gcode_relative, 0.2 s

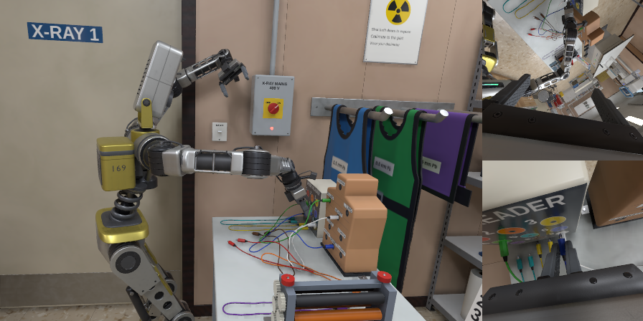R 591 -304 917, 45 -18 -87, -38 -93 0, 11. L 438 46 1391, -10 -78 -62, 51 -58 64, 110. Base. Camera -197 -1172 1385, 47 85 -23, 88 -48 4

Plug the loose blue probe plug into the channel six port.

T1 G91 G1 X5.3 Y-2.5 Z0.1 A-0.5 B-1.5 C0.6 S0.4
